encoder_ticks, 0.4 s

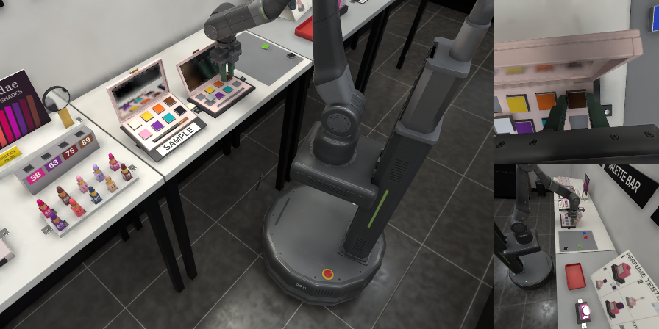R joints -2 28 92 0 60 16, 507 -47 888, 0 0 -100, -24 -97 0, 30. Torso joints 353. Camera -49 921 1708, 28 -58 -77, -89 -45 1
2022,2368,3096,2050,2729,2232,30,353

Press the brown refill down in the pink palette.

2023,2369,3096,2050,2729,2231,36,353
